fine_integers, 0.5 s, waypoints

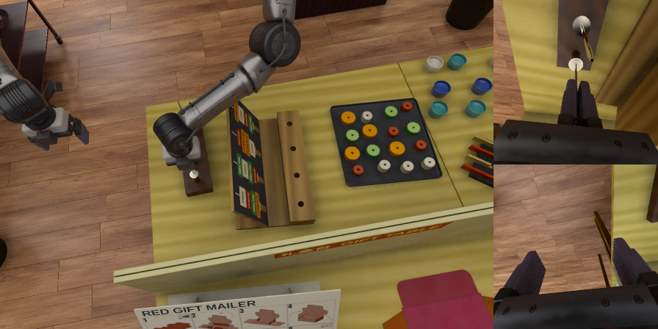R 376 -413 287, 0 0 -100, 0 100 0, 94. L 445 -116 173, 0 0 -100, 0 100 0, 4. Base. Camera 877 36 1047, -41 1 -91, 15 99 -5
37649,-41335,28704,-8,31413,-15,9400,44522,-11617,17289,-6,31404,-2,386,0,0,0

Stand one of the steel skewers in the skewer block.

37651,-41334,28707,-8,31413,-15,9400,45668,-9100,33108,-6,31403,-9,1,18,4,-2
